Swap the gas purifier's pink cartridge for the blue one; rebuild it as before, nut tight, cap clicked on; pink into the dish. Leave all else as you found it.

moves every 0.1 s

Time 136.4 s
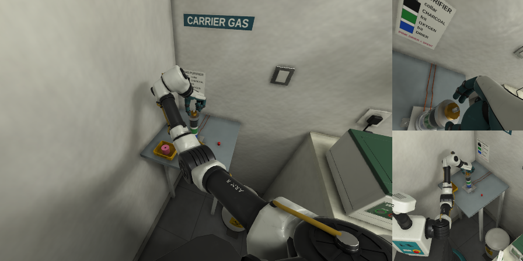C542 R498603398500600500572500569044t516517624i524576625m506576625r490541566l478539560e500592314 E475540

R518482494500495500500
R531501492500491500500
R539521491500489500500
R541533490500488500500
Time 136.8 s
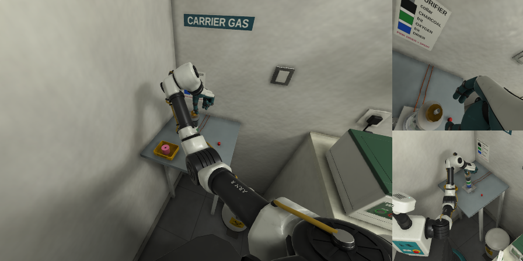C542 R507599396500600500566500575044t516517624i524576625m506576625r490541566l478539560e508599314 E475540

R540540490500488500500
R537541491500488500500
R533544492500488500500
R529547492500488500500
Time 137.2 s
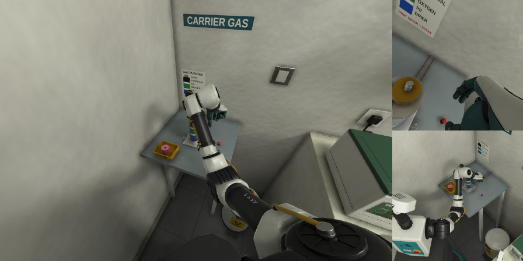C542 R524618392500600500550500586044t516517624i524576625m506576625r490541566l478539560e525615307 E475540

R524549493500488500500
R519546494500489500500
R514538496500491500500
R510526497501494500500
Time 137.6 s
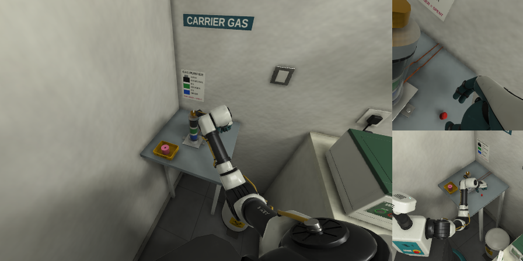C542 R531635391500600500538500593044t516517624i524576625m506576625r490541566l478539560e539624297 E475540

R504512498
R501502498
R499498499500500500500
hold
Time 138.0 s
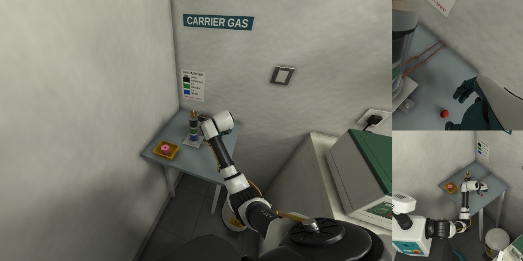C542 R533640390500600501534500594044t516517624i524576625m506576625r490541566l478539560e542625295 E475540

Rt499503500i500497500m500497500
R500507499t499504500i500495500m500495500
R501519498t500504500i500495500
R501527498t500504500i500495500m500495500
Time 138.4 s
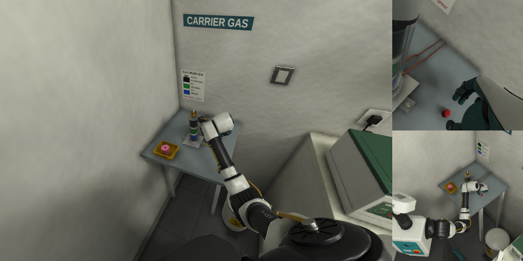C542 R534644390500600500534500594036t515521624i524571625m506572625r490541566l478539560e542626294 E475540

R501525498m500496500
R500516499t500503500
Rt500499500m500499500
R499500499t501508499i500495499m500496499r500500498l501500499
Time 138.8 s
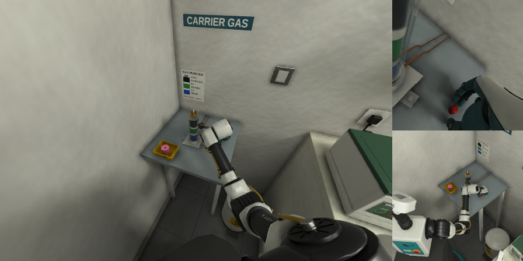C542 R534652390500600500534500594029t515524624i524568625m506568625r490541566l478539560e542627292 E475540

Rt500502500i500499500m500499500r500499500l501500500
Rt501512498i499494499m500494499r500500498l500500498
Rt499502501i500497501m500496501r500500501l500500501
R500499499t499501501i500497501
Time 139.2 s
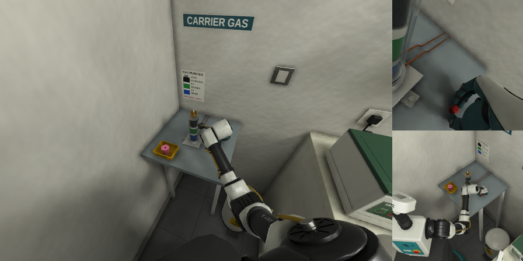C542 R534652390500600500534500594016t516532623i523563625m506563625r490540565l479539559e542627292 E475540

Rt499500501i501496500m500496500r500500501
Rt500504500i500494500m500495500
R499498499t500505500i500494500m500495500
Rt500505500i500495500m500495500
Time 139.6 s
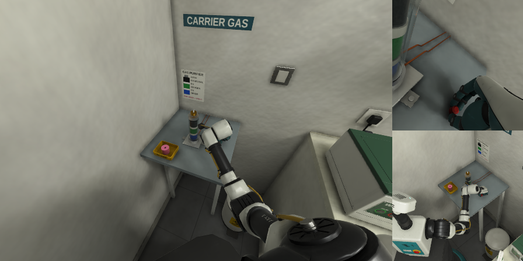C542 R534652390500600500534500594011t515532625i524558626m506558626r490540566l479539560e542627292 E475540

Rt500501499i500498499m500499499
Rt501507497i499496498m500498498r500500499l500500499
Rt502513496i498494498m500496498r500500497l500500497
Rt502515495i498493497m500494497l501500497
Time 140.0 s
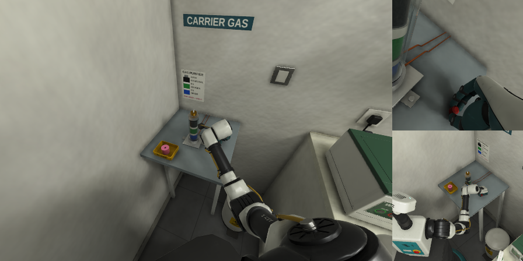C542 R534652390500600500534500594008t515533624i524557626m506557625r490540565l479539559e542627292 E475540

R499493499t502514496r500500497
R499480499i499492497r500500497l501500498
R495466500r500500497l500500498
R488455501500501499500t501509497i499494498m499496498r500500497l500500498
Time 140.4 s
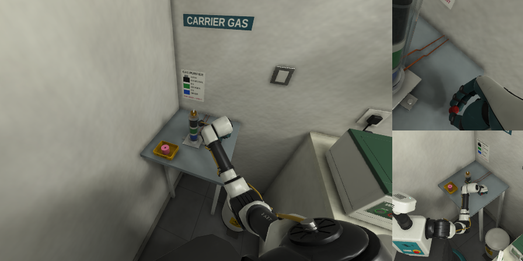C542 R533648390500600500534500594007t515534624i524557625m507557624r490540562l479540556e542626294 E475540

R480450502t501509498m499496499r500500497l500500498
R476448503500502500500l500501498
R475448504500502500500m500497499r500501497l500501498
R475447504500502500500
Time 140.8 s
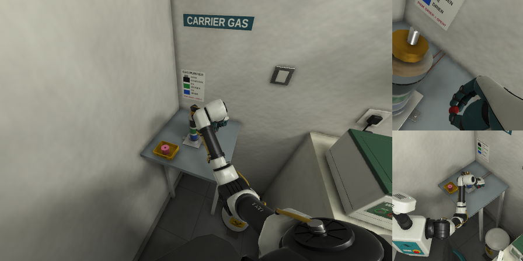C542 R525626392500600500536499593007t515534624i524557625m506556625r490540558l479540553e531620302 E475540

R475448504500502500500t502510497l500501498
R475448503500502500500i498493498m500496498r499501499
R475449503500502500500l500501499
R473449504500502500500t502511497r499502499
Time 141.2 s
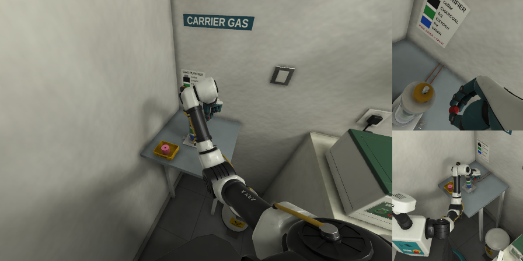C542 R515606394500600500539500592007t515534624i524557626m506556625r490542556l478542551e518608311 E475540

R469453505500502500500
R465463505500502500500
R465477505500502500500
R473497504
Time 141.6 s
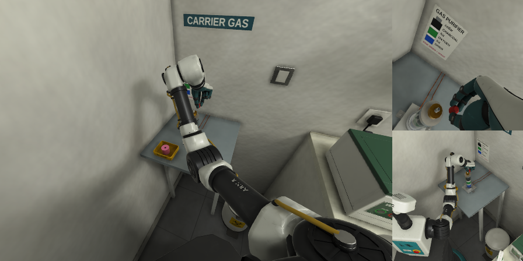C542 R502591397500600500541500591007t515534624i524558626m506556625r490543556l478542551e505594315 E475540

R484509502
R493510500
hold
hold
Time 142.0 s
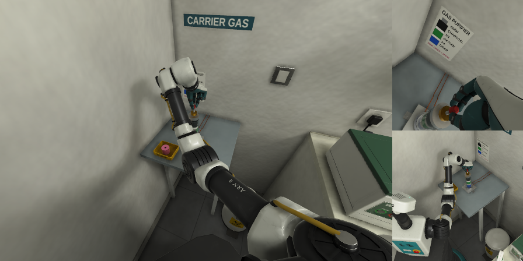C542 R498595398500600500542500591007t515534624i524558626m506556625r490543556l478542551e503594314 E475540

hold
R499502498
R500506498
R500508498
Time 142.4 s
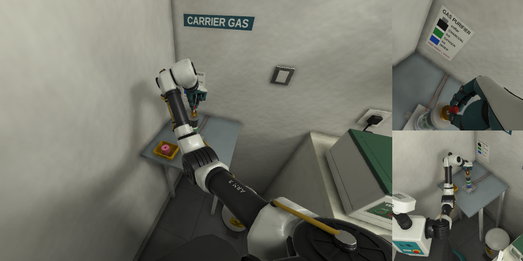C542 R498595398500600500542500591007t515534624i524558626m506556625r490543556l478542551e503595313 E475540

R500506499
R500503499500501500500
hold
hold
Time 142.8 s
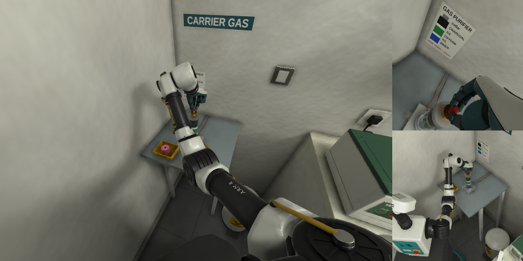C542 R498598398500600500543500590007t515534624i524558626m506556625r490543556l478542551e504597313 E475540

R499498498
hold
R499499498t503517494i498489496m500494498r500500501
R500500498t503524490i497486494m499491496
R500502499
R499505499t504525490i497484494m499489495r500500499
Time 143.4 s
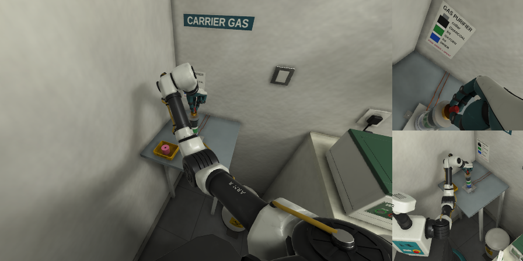C542 R498599398500600500543500591006t514536624i524557626m506556625r490543557l478542551e504597313 E475540

R499507499
R499508498t505527488i496483493m500489494
R499510498t506529487i495484493m500487494
R499511499
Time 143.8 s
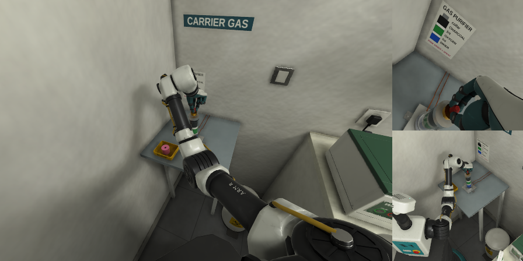C542 R498600398500600501543499590004t514536624i525556625m506555625r490543556l478542551e504598313 E475540

R499512499i495483493
R499512499m499488494
hold
hold
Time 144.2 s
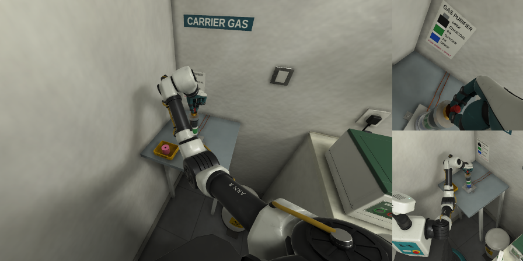C542 R498601399500600502543499590005t516536624i522557626m506554624r490543556l478542551e504599313 E475540

R499510498i498481492m499490496
hold
hold
R499504499t502523491i493488495m499494497
